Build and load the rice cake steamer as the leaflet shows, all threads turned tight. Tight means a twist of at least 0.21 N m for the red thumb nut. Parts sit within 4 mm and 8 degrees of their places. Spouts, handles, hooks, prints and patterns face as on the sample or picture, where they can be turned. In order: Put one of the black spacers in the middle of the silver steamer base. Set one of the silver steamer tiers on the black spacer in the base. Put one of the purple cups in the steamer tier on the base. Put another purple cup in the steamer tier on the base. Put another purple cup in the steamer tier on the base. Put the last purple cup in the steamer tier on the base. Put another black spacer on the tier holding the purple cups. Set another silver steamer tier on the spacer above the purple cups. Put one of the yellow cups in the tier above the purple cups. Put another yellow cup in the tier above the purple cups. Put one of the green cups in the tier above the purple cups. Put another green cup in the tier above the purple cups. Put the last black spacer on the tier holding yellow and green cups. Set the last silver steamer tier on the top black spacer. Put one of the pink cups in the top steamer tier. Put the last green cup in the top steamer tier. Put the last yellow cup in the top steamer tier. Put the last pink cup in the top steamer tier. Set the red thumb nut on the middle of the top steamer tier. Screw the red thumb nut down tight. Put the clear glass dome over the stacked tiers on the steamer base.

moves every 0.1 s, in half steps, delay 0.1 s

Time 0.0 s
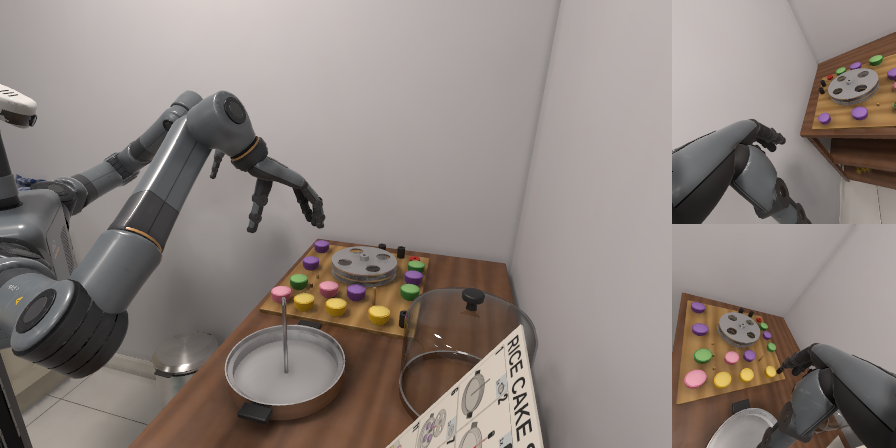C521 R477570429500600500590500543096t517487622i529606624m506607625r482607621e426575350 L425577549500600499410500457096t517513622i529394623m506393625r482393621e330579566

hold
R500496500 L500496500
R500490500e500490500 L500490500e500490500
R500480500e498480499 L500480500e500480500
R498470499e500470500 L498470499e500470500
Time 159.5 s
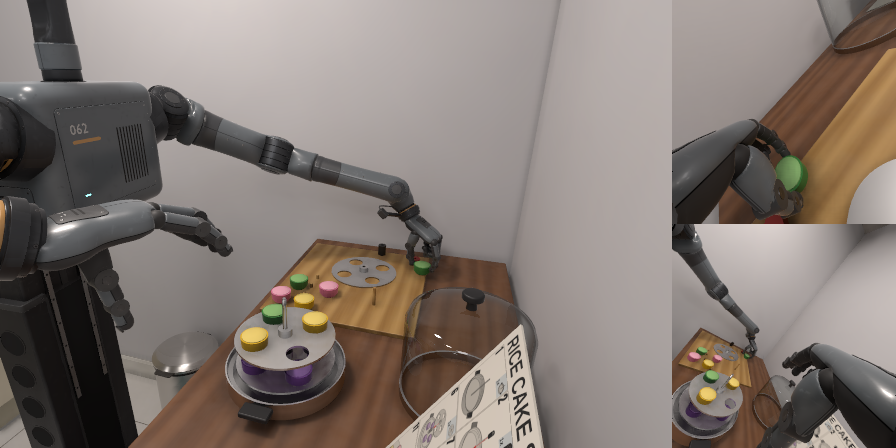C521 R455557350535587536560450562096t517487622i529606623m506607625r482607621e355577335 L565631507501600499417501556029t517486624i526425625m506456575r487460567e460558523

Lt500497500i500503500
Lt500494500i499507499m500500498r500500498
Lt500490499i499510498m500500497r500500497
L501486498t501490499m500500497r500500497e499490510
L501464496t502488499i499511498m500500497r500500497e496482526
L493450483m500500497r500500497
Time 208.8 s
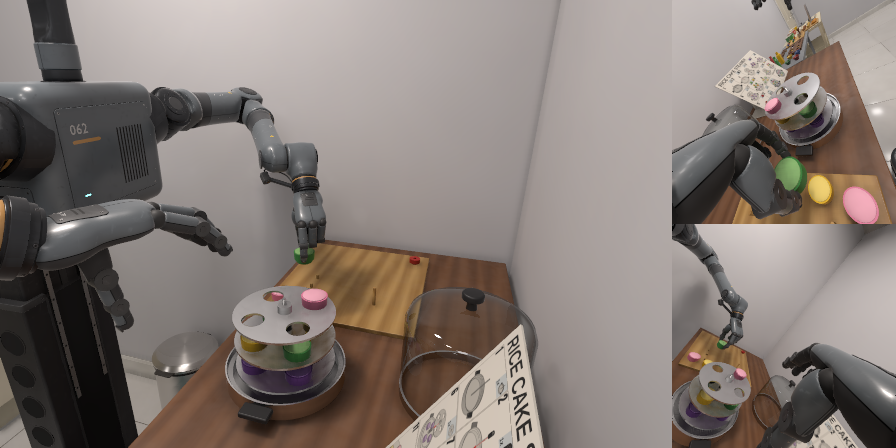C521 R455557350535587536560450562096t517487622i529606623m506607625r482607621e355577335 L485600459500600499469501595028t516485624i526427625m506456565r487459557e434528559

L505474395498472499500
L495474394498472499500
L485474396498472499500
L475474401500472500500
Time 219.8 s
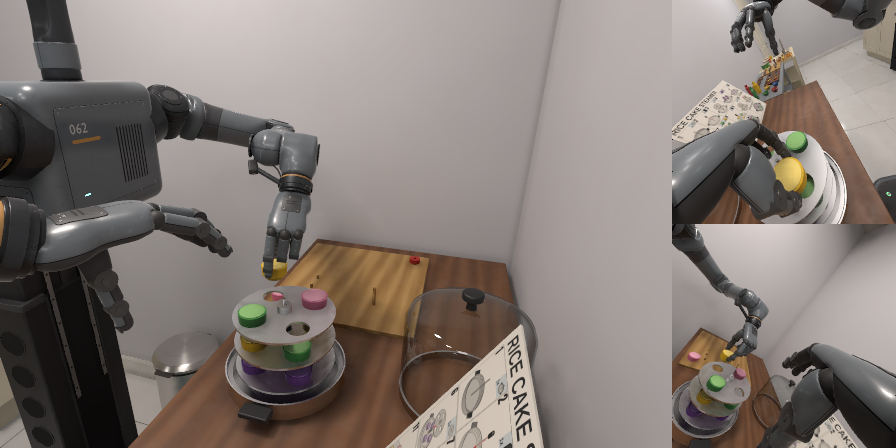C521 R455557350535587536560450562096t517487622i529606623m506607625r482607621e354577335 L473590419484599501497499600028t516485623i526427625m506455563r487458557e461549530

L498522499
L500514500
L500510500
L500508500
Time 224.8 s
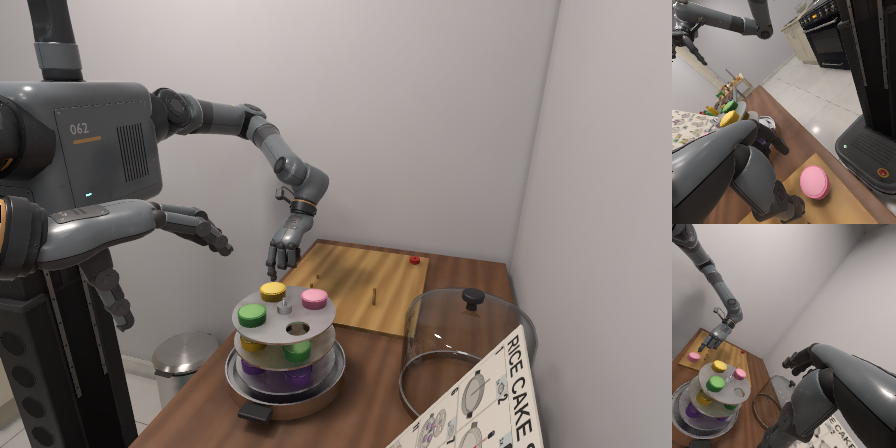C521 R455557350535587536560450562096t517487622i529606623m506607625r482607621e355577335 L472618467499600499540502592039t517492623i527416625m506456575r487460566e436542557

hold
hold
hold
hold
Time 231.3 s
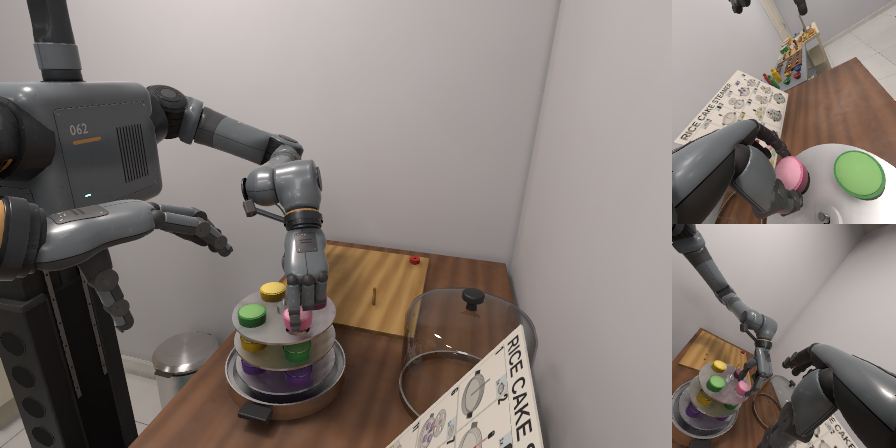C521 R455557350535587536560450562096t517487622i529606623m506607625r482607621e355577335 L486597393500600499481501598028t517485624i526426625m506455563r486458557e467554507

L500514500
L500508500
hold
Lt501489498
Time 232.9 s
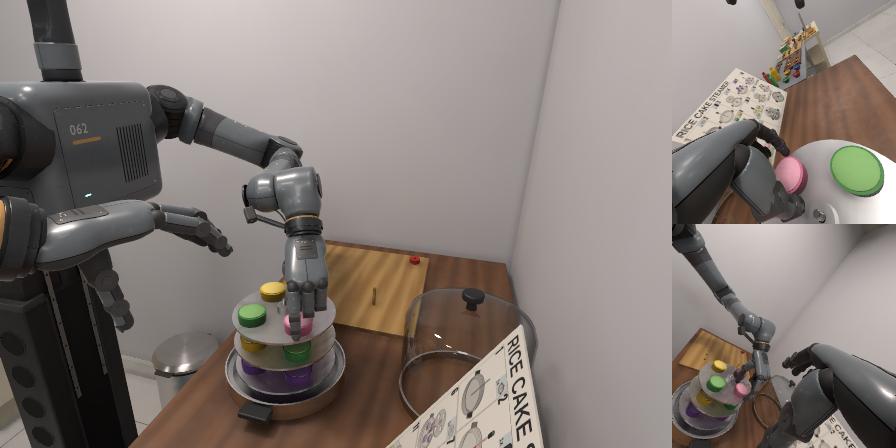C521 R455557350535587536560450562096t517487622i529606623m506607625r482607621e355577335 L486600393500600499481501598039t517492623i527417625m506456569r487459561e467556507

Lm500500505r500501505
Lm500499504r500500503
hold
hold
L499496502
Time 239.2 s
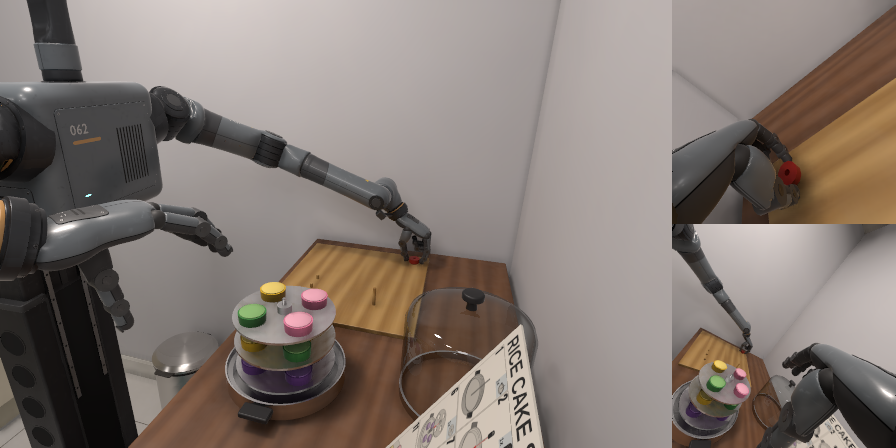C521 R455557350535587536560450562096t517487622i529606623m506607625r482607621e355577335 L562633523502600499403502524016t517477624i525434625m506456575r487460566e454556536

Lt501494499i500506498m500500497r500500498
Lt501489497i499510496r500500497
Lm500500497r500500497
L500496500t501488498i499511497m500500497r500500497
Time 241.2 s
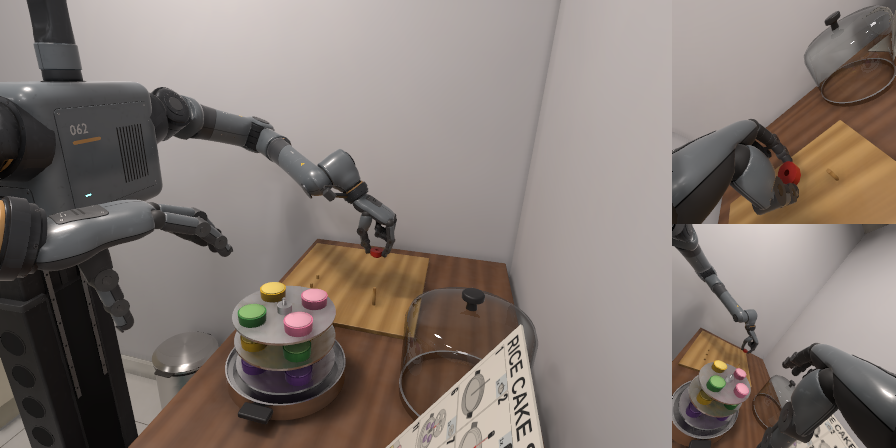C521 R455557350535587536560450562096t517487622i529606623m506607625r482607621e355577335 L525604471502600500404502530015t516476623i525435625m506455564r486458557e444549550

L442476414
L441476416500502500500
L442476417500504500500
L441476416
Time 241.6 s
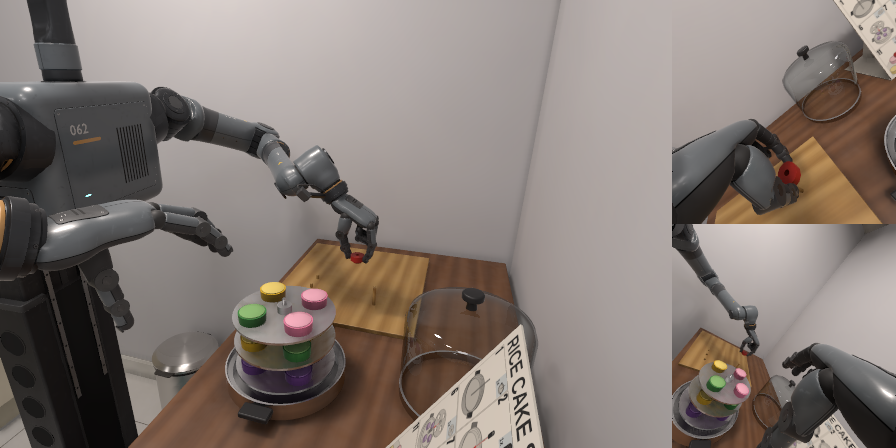C521 R455557350535587536560450562096t517487622i529606623m506607625r482607621e355577335 L512599452502600499405502531015t516476623i525435625m506455564r486458557e449554543

L441476416499504502500
L442476417e536516441
L444476416502504501500e537514437
L442476414e536516428
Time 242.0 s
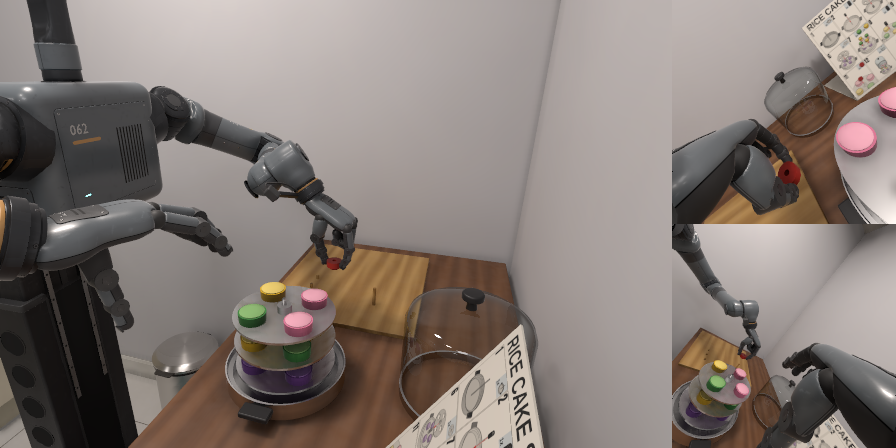C521 R455557350535587536560450563096t517487622i529606623m506607625r482607621e355577335 L500594436502600499406502533015t516476623i525435625m506455564r486458557e454558534

L441476416500502500500e532516424
L442476417499502502500e529512422
L445478423499504502500
L453484432
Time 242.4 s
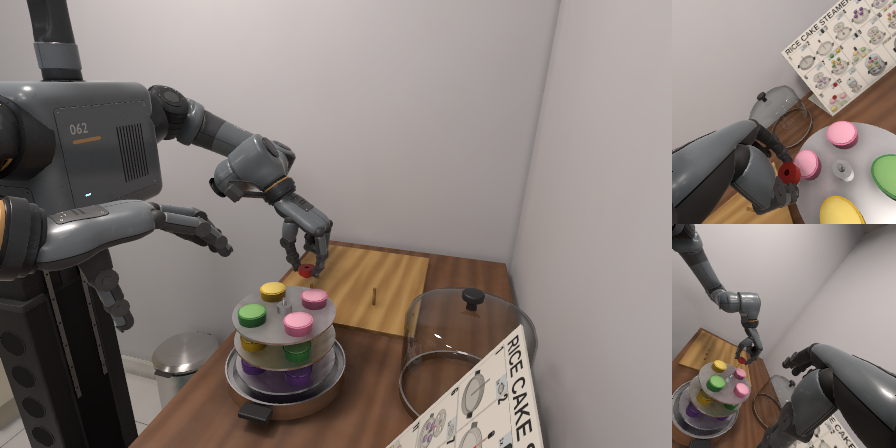C521 R455557350535587536560450563096t517487622i529606623m506607625r482607621e355577335 L487589418501600499406501535015t516476623i525435625m506455564r486458557e461561517

L469502454
L483516474
L494518492
L497512500
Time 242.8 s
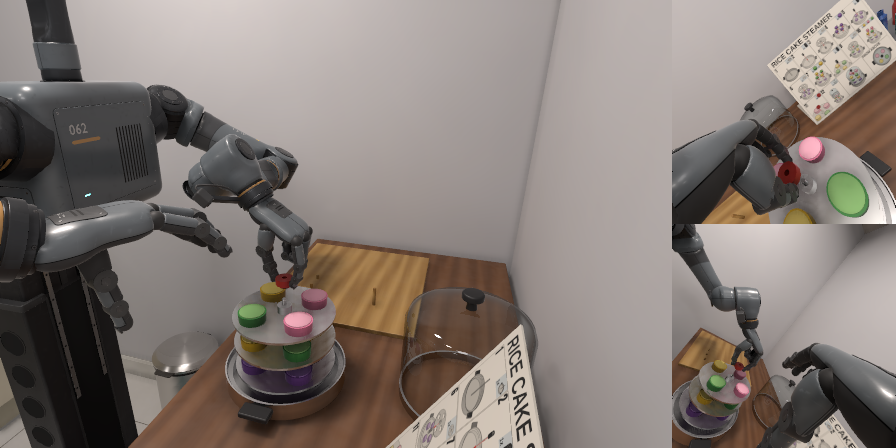C521 R455557350535587536560450562096t517487622i529606623m506607625r482607621e355577335 L479589407501600500407501536015t516476623i525435625m506455564r486458557e463563506

L500508503
hold
hold
hold
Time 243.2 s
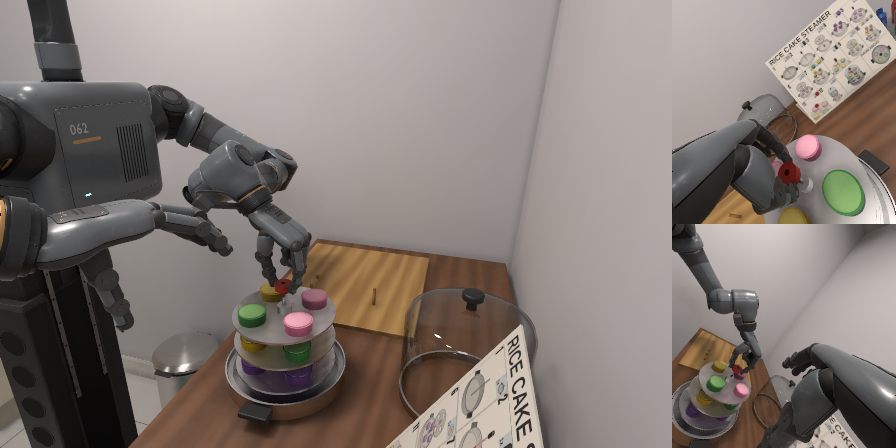C521 R455557350535587536560450562096t517487622i529606623m506607625r482607621e355577335 L479591407501600499407501536015t516476623i525435625m506455564r486458557e463563506

hold
L500500500
L498504499t503489498m500500499r500499500
L498510499501500498500
L500512500
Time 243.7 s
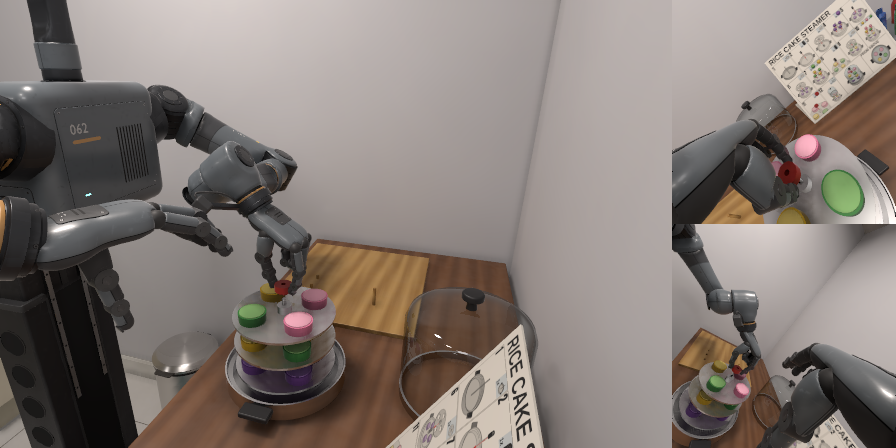C521 R455557350535587536560450562096t517487622i529606623m506607625r482607621e355577335 L479592407501600500407501536015t517476623i525435625m506455563r486457557e463564506

L500510500
L500510500501500498500
L500512500
L500512500
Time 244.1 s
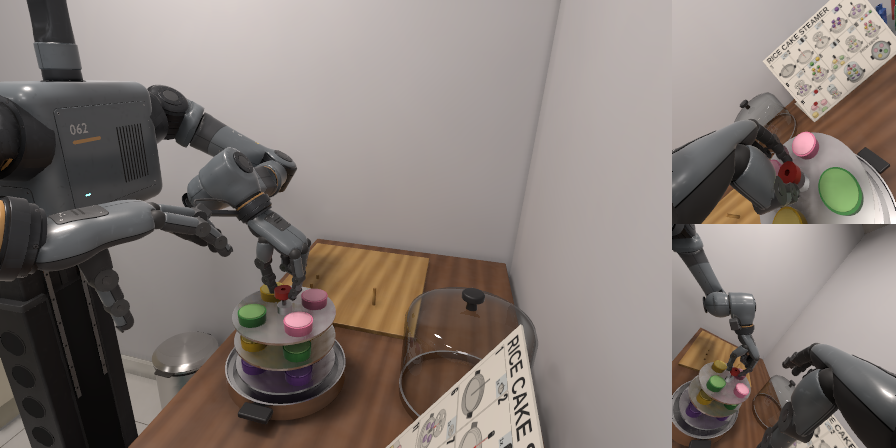C521 R455557350535587536560450562096t517487622i529606623m506607625r482607621e355577335 L479594407502600500407502536015t517476623i525435625m506455563r486457557e462564506

L498512499
L498510499
L500510500
L500500500
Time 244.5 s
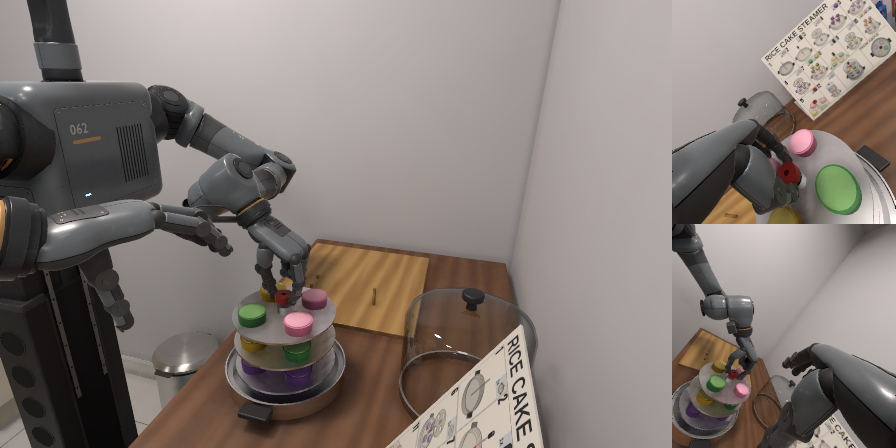C521 R455557350535587536560450562096t517487622i529606623m506607625r482607621e355577335 L479596407502600500407502536015t517476623i525435625m506455563r486457557e462565506

hold
hold
hold
hold
hold
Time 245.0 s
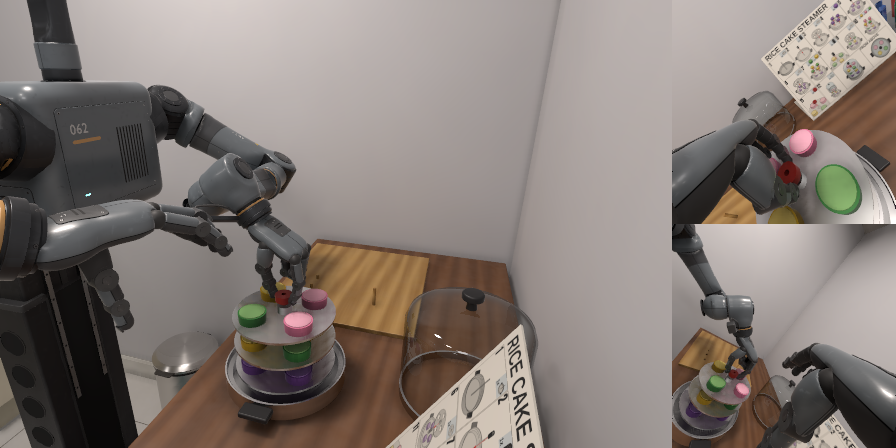C521 R455557350535587536560450562096t517487622i529606623m506607625r482607621e355577335 L479596407502600500407502536014t517476623i525435625m506455563r486457557e462565506

L501500498502548501500
L503500497503598500500t503485497i499515495
L503500497503614500500t503484496i499515495
L503502497502614501500t502483496
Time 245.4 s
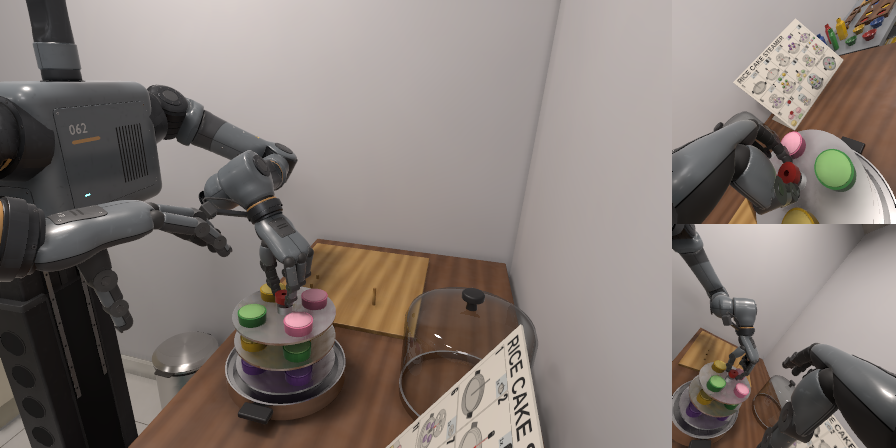C521 R455557350535586536560450562096t517487622i529606623m506607625r482607621e355577335 L479596406503600501442500581014t517476623i525436625m506455563r486457557e463558516

L503500497502608501500
L503500497502602501500
L504502495503600503500
L504500495503600503500
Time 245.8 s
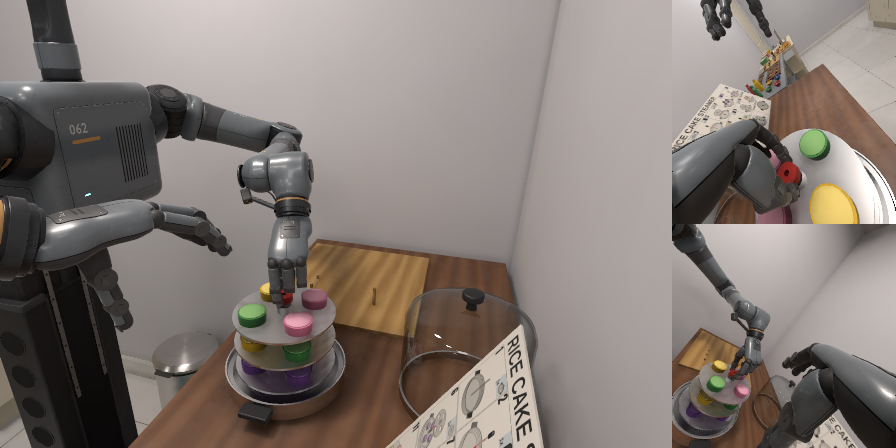C521 R455557350535586536560450562096t517487622i529606623m506607625r482607621e355577335 L479596405503600501516498599014t518476624i525436625m506455563r486457557e468546517

L504500495502602501500
L504500495502608501500
L502500494504614501500
L501500496504616501500
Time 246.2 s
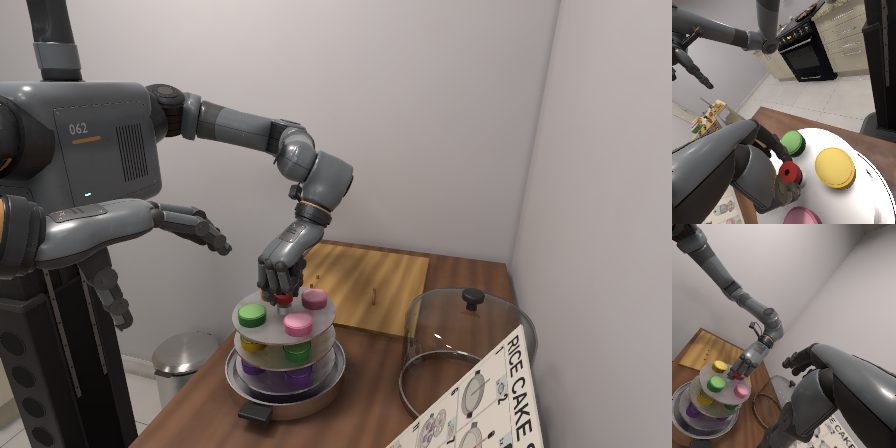C521 R455557351535587536560450563096t517487622i529606623m506607625r482607621e355577335 L478596405503600500583497556014t519475624i525435625m506455563r486457557e471544500

L500500494504616501500t499484496
L500500494504616501500e493478390
L500500494503594500500e494466410
L500500494503550500500
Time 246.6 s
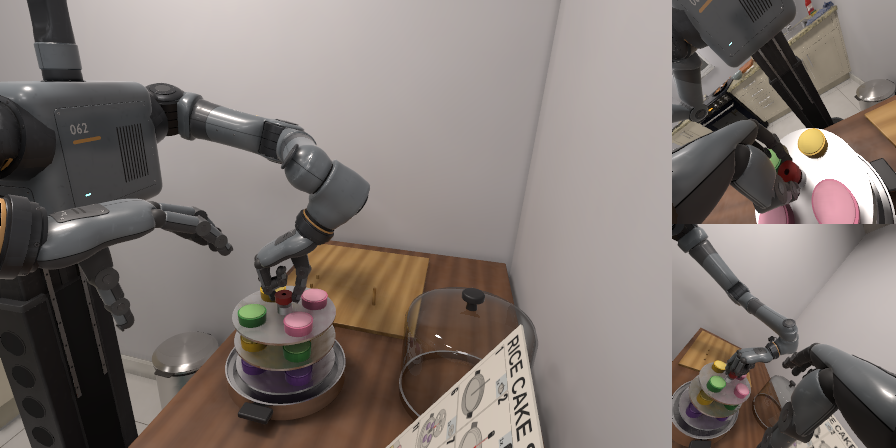C521 R455557351535587536560450563096t517487622i529606623m506607625r482607621e355577335 L478596405502600500599498486013t518474623i525435625m506455563r486457557e471542482

hold
hold
L501500496498496499500t500489497i499514496
L500500497498490499500t500496499i499505499
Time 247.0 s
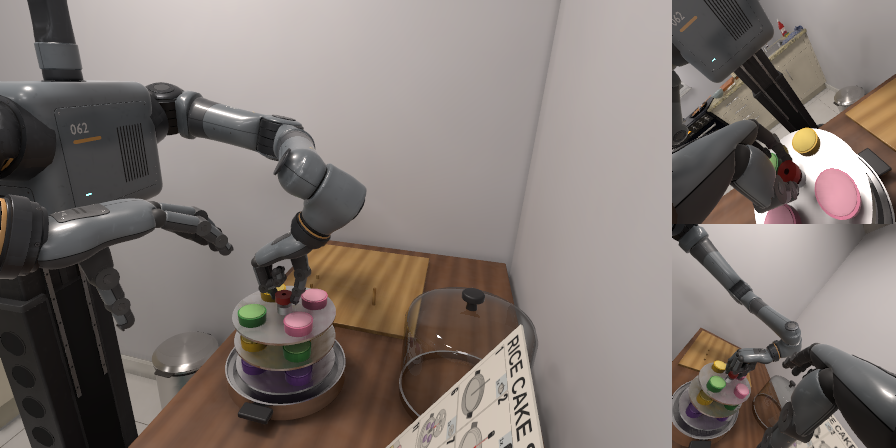C521 R455557351535587536560450563096t517487622i529606623m506607625r482607621e355577335 L478596405502600500597498475013t517474623i525434625m506455563r486457557e471539477

L501500496500480500500t501500500i500499500
L501500496500464500500t501501500
L503500497498430499500t500502500i500499500
L504500501497400497500t500502500i500499500e508510594
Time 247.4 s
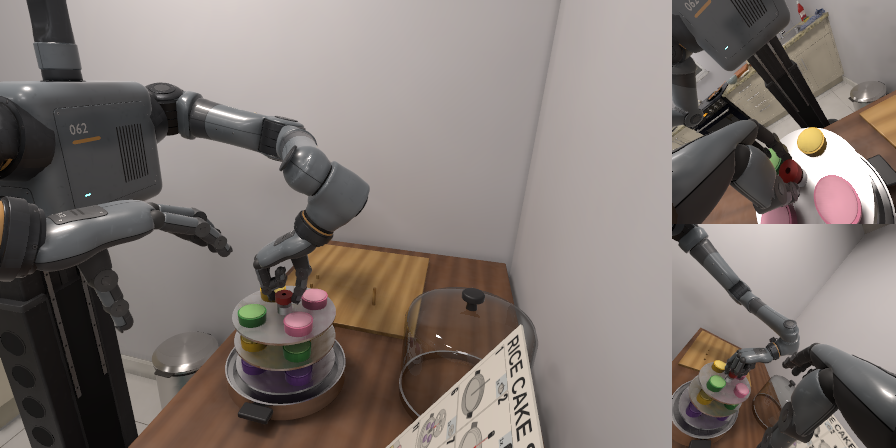C521 R455557350535586536560450562096t517487622i529606623m506607625r482607621e354577335 L478596404502600501600497506017t517476623i525431626m506455563r486457557e472541484

L505500504496386499500t500505500i500495499m500500501r500500501
L505500507497384500500t500505500m500501505r500501504
R500500503 L503500505497388500500t499502500i500497500m500502507r500503507e488494604
L502500501496394499500m500501508r500502507
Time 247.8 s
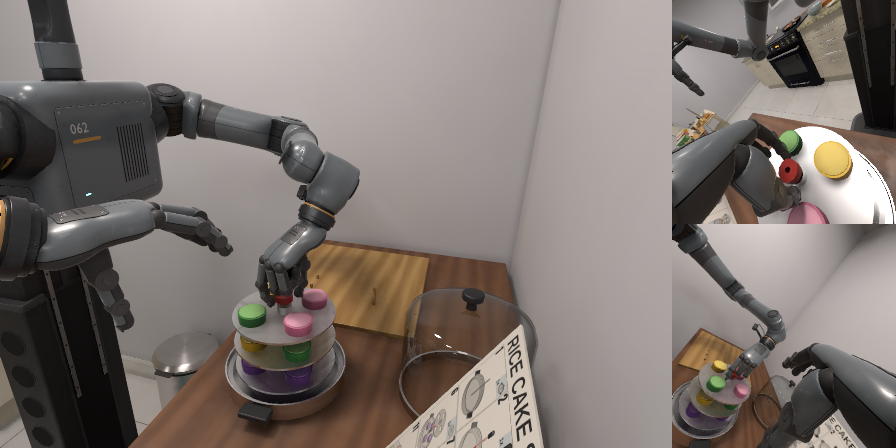C521 R455557351535587536560450562096t517487622i529606623m506607625r482607621e355577335 L480596405503600502561497579023t517481623i526427625m506456568r487458561e471541507

R498500496 L500500500496400499500m500500506r500501505
L499498502496406499500m500500504r500500503e481514552
L497498503496406499500
L497500503496404499500m500500501
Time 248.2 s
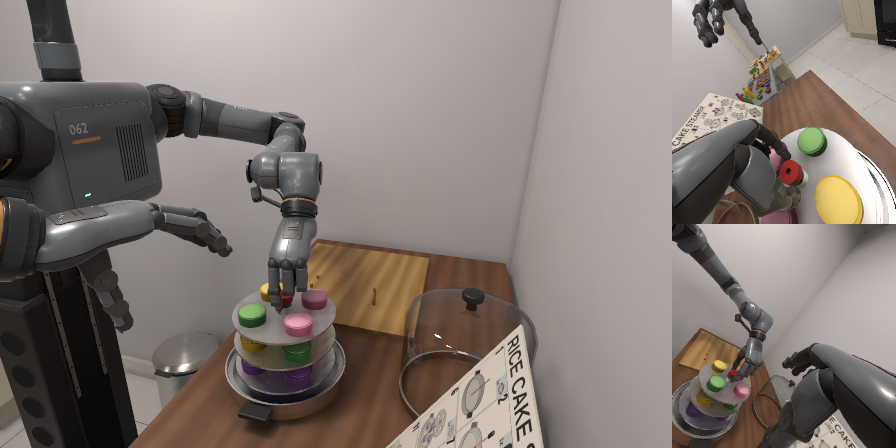C521 R455557350535586536560450562096t517487622i529606623m506607625r482607621e355577335 L480596406502600502502498600022t517480623i526427625m506456574r487459566e468541517

L497500503496402499500
R500500500 L497500500497396497500
L497500500497388497500
L497500500497382497500
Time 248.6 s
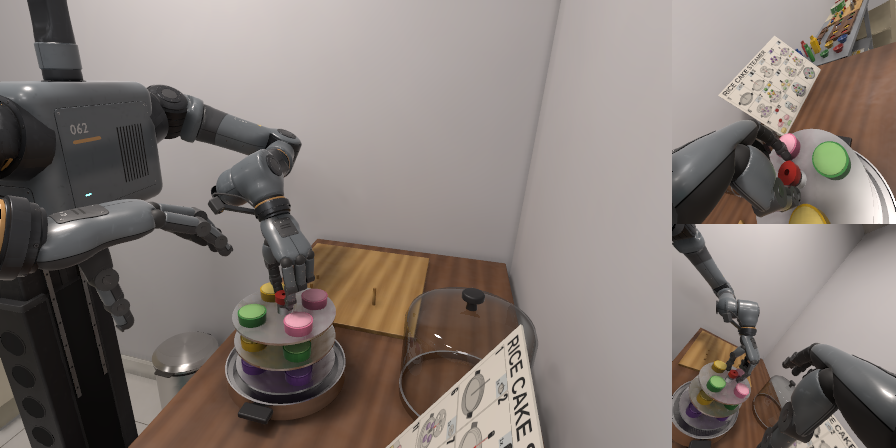C521 R455557350535587536560450563096t517487622i529606623m506607625r482607621e355577335 L479596406501600500424501565022t517480623i526427625m506456574r487459566e465556514

L499500502497384497500
L497500500500420497500e497532425
L497500500501466498500
hold
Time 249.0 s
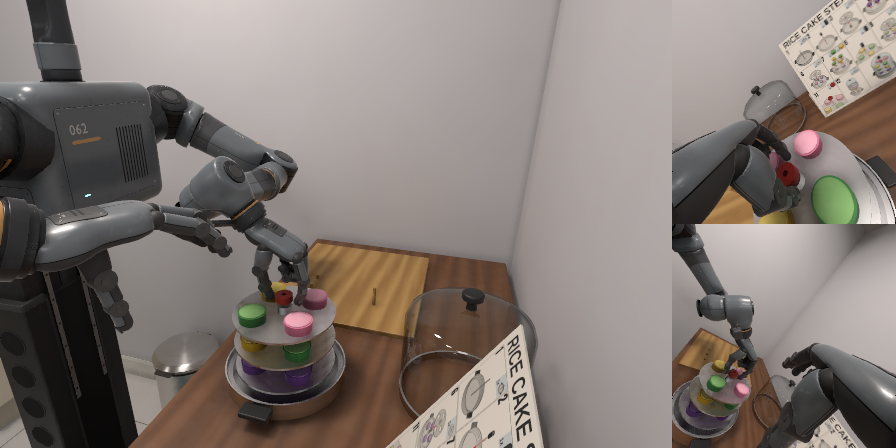C521 R455557350535586536560450562096t517487622i529606623m506607625r482607621e355577335 L479596406502600500401502513022t517480623i526427625m506456574r487459566e464564500

L500500503501498498500
L500500503
hold
hold
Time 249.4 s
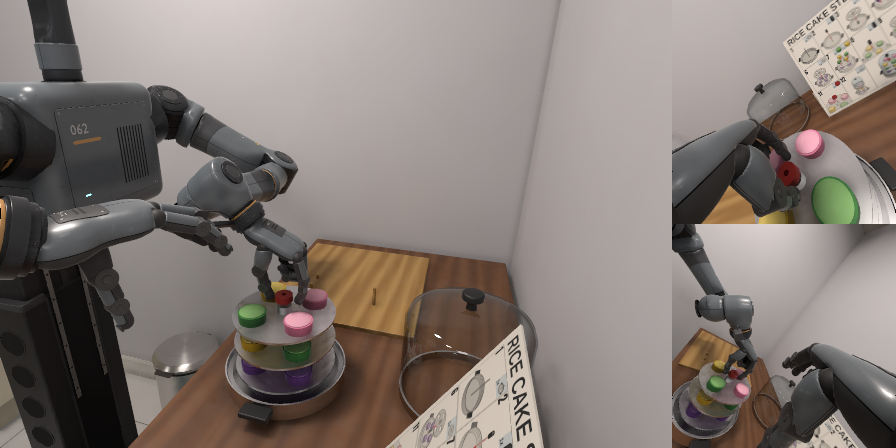C521 R455557350535587536560450563096t517487622i529606623m506607625r482607621e355577335 L479596407503600500401503512022t517480623i526427625m506456574r487459566e464564500

hold
L499500502t500499500i500503500
L499500504500502500500t500495500i499506500
L499500504500504500500i499506500
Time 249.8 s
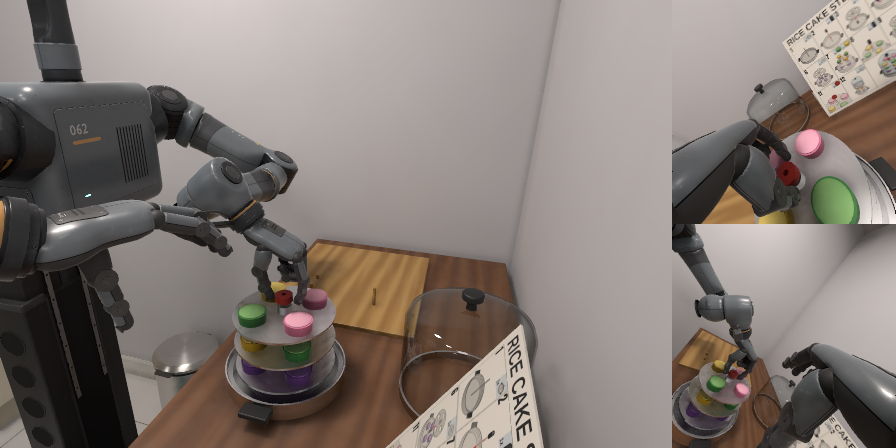C521 R455557350535587536560450562096t517487622i529606623m506607625r482607621e355577335 L479596407503600500401503512021t517479623i526429625m506456574r487459566e464564500

L499500502502508501500t500496500i499507499
L500498500502520501500t500496500
L501498498500536500500t500501500i500502499
L501500498502570501500t500495499i499507498
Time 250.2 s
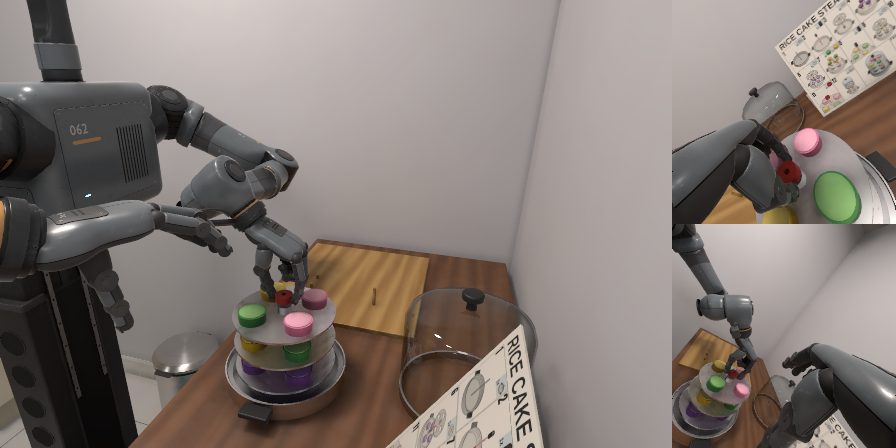C521 R455557350535586536560450562096t517487622i529606623m506607625r482607621e355577335 L479596407502600501403502524014t517476624i525433625m506456574r487459566e464563502

L503500500502602501500t501488497i499512496m500500497r500500497e504450583
L502500501502614501500t502484496i499516495
L502500501502616501500m500500497r500500497
L501498498502606501500t501486496m500500497r500500497e515422529
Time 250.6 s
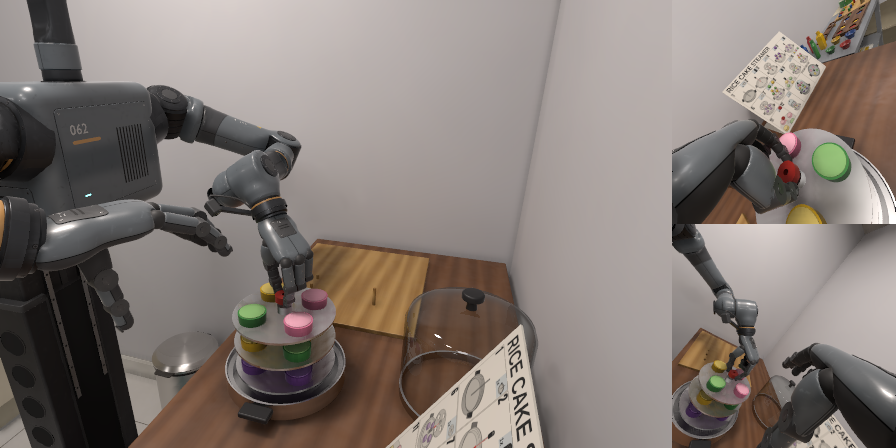C521 R455557350535586536560450562096t517487622i529606623m506607625r482607621e355577335 L479596406502600501445500584012t517474623i525434625m506456572r487459564e465554517

L501498498502596501500m500500497
L504500498502590501500m500500497r500500497
L504500498502590501500m500500497
L504498498502592501500m500500497r500499497
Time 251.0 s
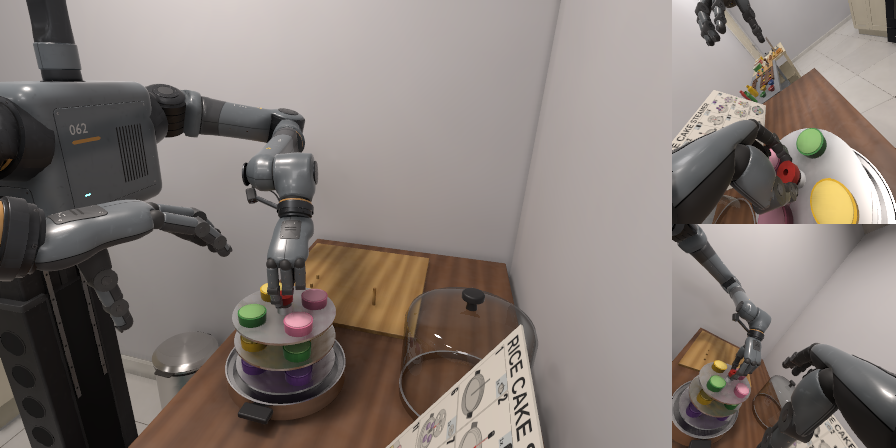C521 R455557350535586536560450562096t517487622i529606623m506607625r482607621e355577335 L479597406503600501523499597012t516474623i525435624m506456567r487459560e469538516

L503498497504600501500
L501498498504610501500t502486497m500500497r500499498
L500498497504616501500
L500498497504618501500
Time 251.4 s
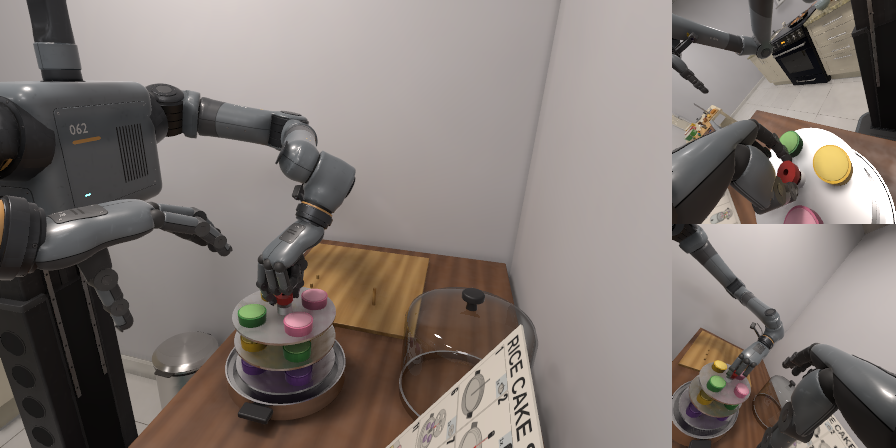C521 R455557350535587536560450562096t517487622i529606623m506607625r482607621e355577335 L479596406503600500580498560012t516474623i525434624m506456564r487458557e472539505

L498498499504618501500e501478381
L496498499504616501500
L498498499503580500500
L498498499503532500500
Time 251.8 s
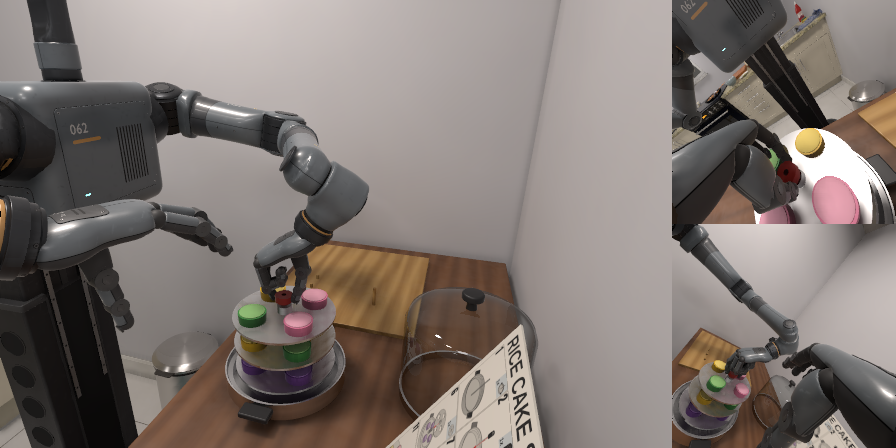C521 R455557350535587536560450563096t517487622i529606623m506607625r482607621e355577335 L478596406502600499598498481013t517475623i525435624m506456564r487458557e472537481

hold
hold
Lt502487496i499513496m500499500r500499499
Lt501492498i499509498
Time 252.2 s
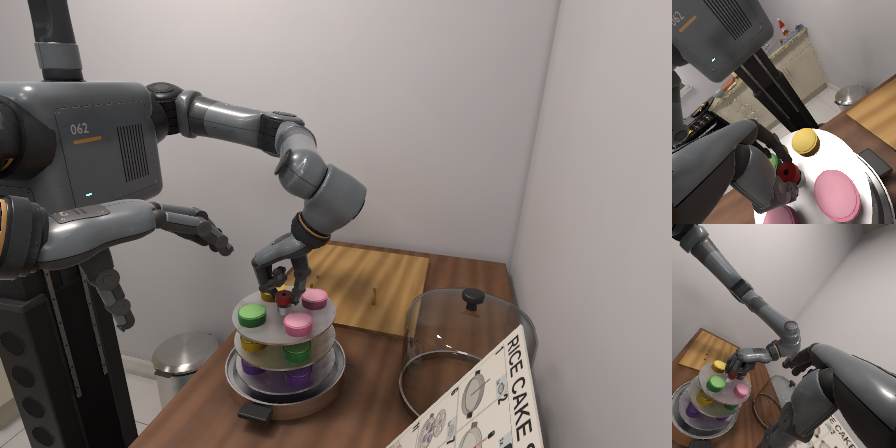C521 R455557350535587536560450563096t517487622i529606623m506607625r482607621e355577335 L478596406502600500597498474013t516474623i525435624m506456564r487458557e471537478

Lt501496499i500505499
L498498499500496500500t500499500i500501500m500501500r500501501
L500498500500488500500t500501500i500499500
L501498498498476499500i500499500
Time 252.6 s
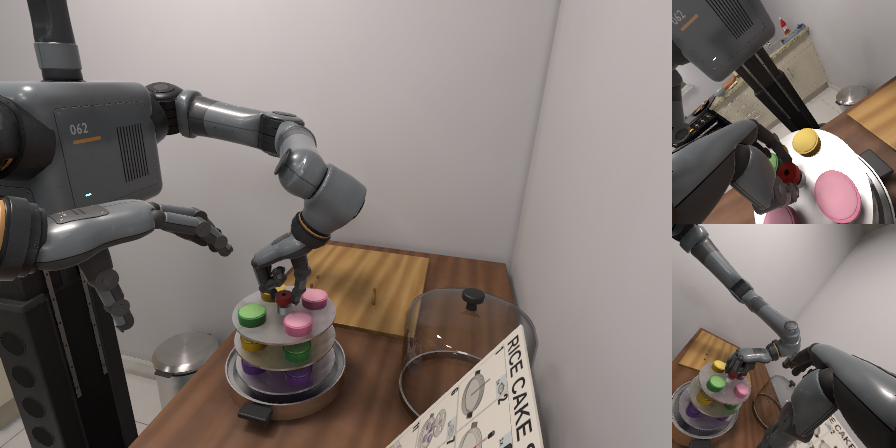C521 R455557350535587536560450562096t517487622i529606623m506607625r482607621e355577335 L478596406502600500598498478015t516476623i525433625m506456564r487458557e471537478

L501500498498454499500t500501500i500498500e508498536
L503500500498420499500t500502500i500498500
L503500503498394499500t500504500i500496500m500500503r500501503
L505500504496384499500i500495500m500500506r500501505e500500612
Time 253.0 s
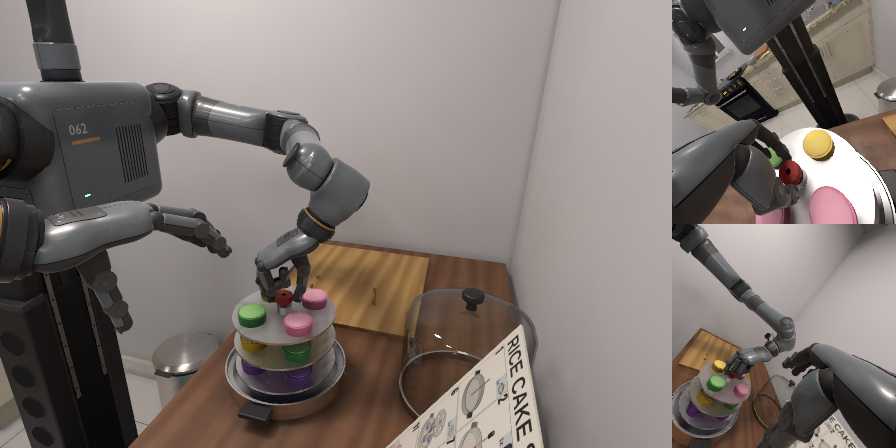C521 R455557350535586536560450562096t517487622i529606623m506607625r482607621e355577335 L478596405503600501594497533019t516478623i526430625m506457564r487459558e473538492

L503500505494386500500i500497500m500500508r500501505
L502500504494394500500m500500506r500501505
L502500501496400499500m500500505r500500504
L500500503497406500500r500500503
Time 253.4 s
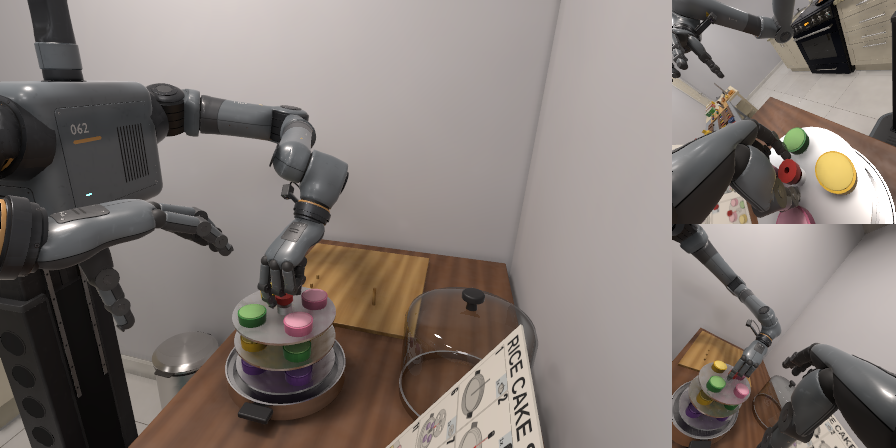C521 R455557350535587536560450563096t517487622i529606623m506607625r482607621e355577335 L479596406503600501549498587022t516480623i526427625m506457572r487460564e472536509

L499500502497412500500t501500500
L497500503496414499500r500500501e484528534
L497500503496412499500
L497500503497408497500
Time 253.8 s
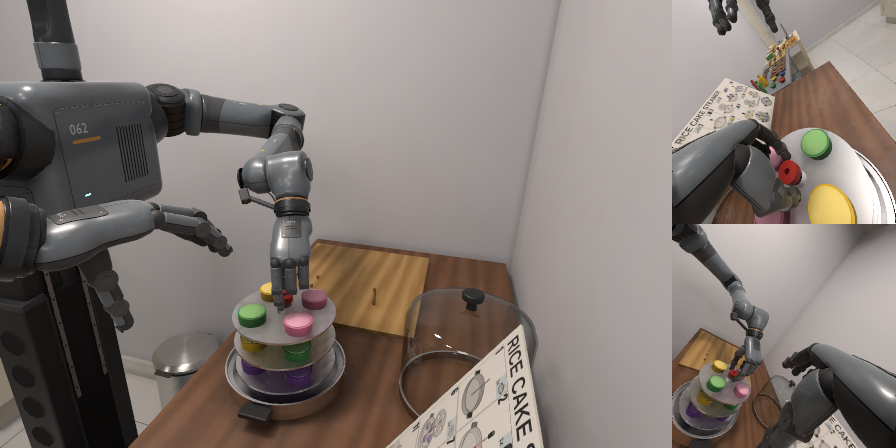C521 R455557350535586536560450562096t517487622i529606623m506607625r482607621e355577335 L479596407502600501484499599022t517480623i526427625m506457574r487460566e469537519

L497500500497400497500
L499500502497390497500e500560452
L499500502497384497500
L497500500497384497500e502552403
